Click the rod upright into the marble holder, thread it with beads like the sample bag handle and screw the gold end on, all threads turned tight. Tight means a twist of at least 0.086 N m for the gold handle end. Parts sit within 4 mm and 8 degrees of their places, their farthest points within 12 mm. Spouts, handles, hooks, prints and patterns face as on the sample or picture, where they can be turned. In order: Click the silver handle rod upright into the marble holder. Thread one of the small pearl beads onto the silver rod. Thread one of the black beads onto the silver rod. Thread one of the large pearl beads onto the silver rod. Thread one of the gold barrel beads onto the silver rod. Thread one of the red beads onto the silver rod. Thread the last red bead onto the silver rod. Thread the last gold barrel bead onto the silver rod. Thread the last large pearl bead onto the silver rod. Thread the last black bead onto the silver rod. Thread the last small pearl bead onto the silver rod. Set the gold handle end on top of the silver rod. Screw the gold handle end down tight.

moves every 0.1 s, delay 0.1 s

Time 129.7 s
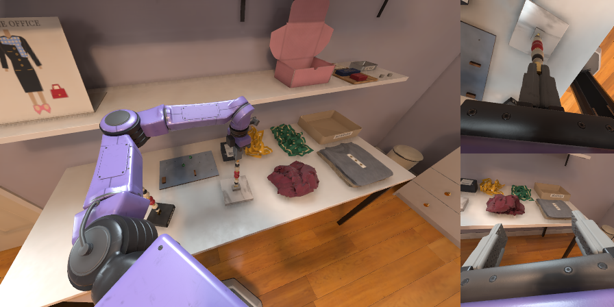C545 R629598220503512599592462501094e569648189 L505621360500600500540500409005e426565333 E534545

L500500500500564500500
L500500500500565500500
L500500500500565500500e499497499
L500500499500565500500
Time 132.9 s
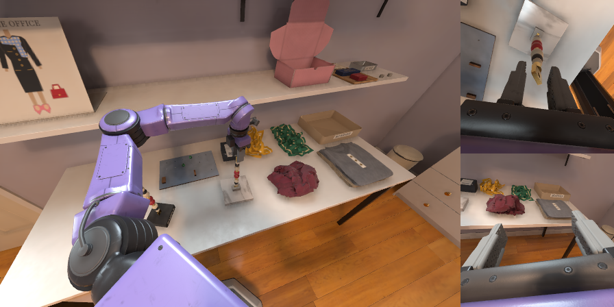C545 R629598220503512599592462501094e569648189 L505621360500600500557500418033e426565333 E534545

L500500500500437500500
L500500500500437500500
L500500500500437501500
L500500499500436501500
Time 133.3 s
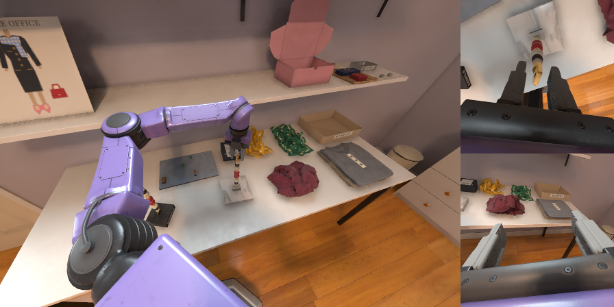C545 R629598220503512599592462501094e569648189 L505621360500600500598500480033e425567334 E534545

L500500499500436500500
L500500500501436500500e499509501
L500499500500437500500
L499500500500437500500
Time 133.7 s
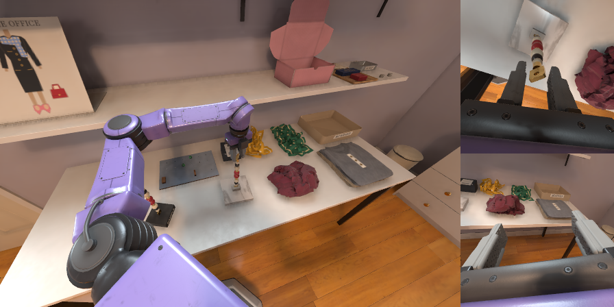C545 R629598220503512599592462501094e569648189 L505621360500600500583500555033e425569334 E534545

L500500500500437500500
L500500500500437500500
L500500500500436500500
L500500500500436500500
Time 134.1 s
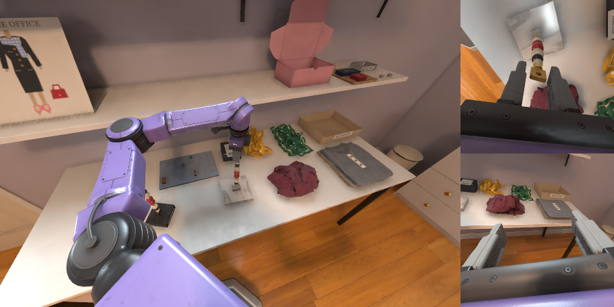C545 R629598220503512599592462501094e569648189 L505621360500600500511500599033e425572334 E534545

L499500500500436500500
L500500500500440500500
L500500500500459500500
L500500500500479500500
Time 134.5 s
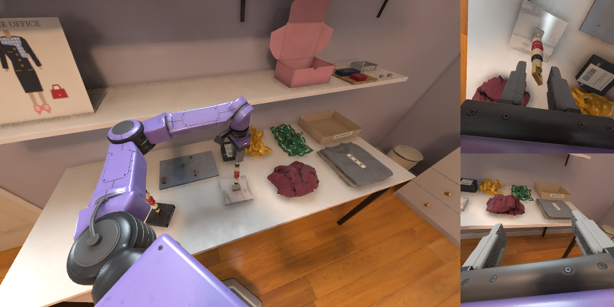C545 R629598220503512599592462501094e569648189 L505621360500600500444500583033e426574334 E534545

hold
hold
hold
L500500500500500500467
hold
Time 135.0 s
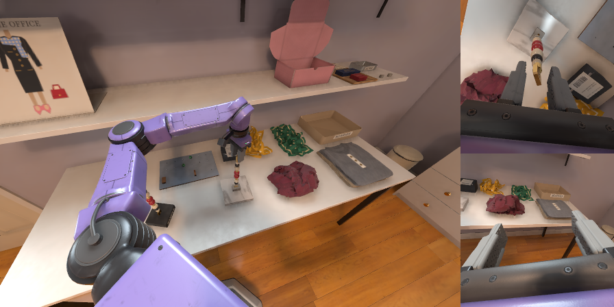C545 R629598220503512599592462501094e569648189 L505621360500600500439500580033e426574334 E534545

hold
hold
hold
hold
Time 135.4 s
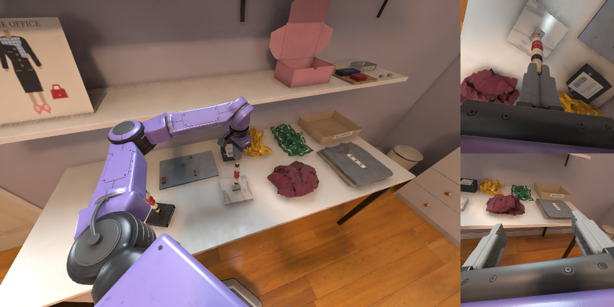C545 R629598220503512599592462501094e569648189 L505621360500600500439500579005e426574334 E534545

L500500500500522500500e500501500
L500500500500543500500
L500500500500559500500
L500500500500562500500
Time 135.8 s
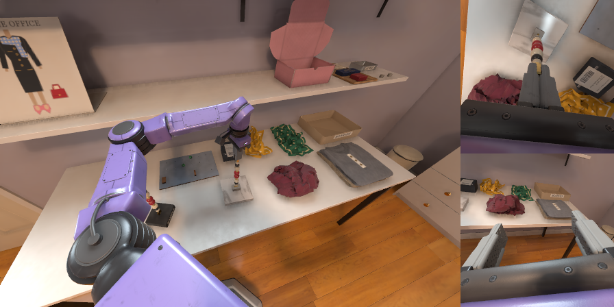C545 R629598220503512599592462501094e569648189 L505621360500600500458500591005e426574334 E534545

L500500500500563500500
L500500500500563500500
L500500499500563500500
L500500499500563500500
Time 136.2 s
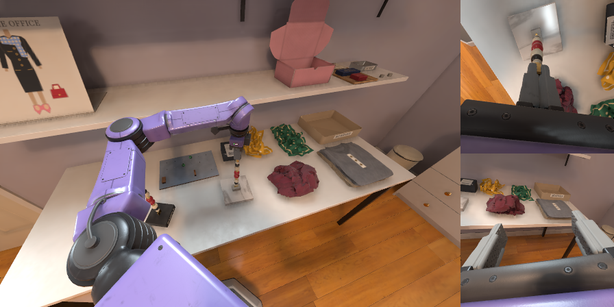C545 R629598220503512599592462501094e569648189 L505621360500600500533500594005e425571334 E534545

L500500499500563500500
L500500499500563500500
L500500499500563500500e501497500
L500500499500563500500
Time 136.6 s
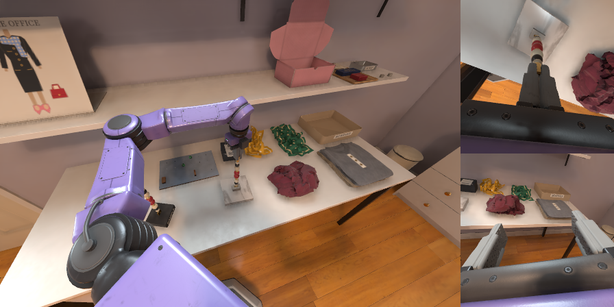C545 R629598220503512599592462502094e569648189 L505621360500600500589500545005e425569334 E534545

L500500499500564500500
L500500499500564500500
L500500499500563500500
L500500499500563500500
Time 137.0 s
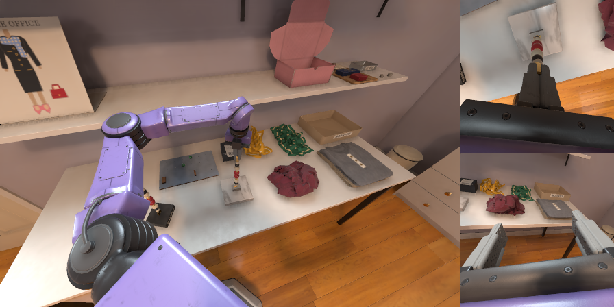C545 R629598220503512599592462501094e569648189 L505621360500600500595500469005e425567333 E534545

L500500499500563500500
L499500499500563500500
L499500499500563500500e499497499
L499499499500563500500
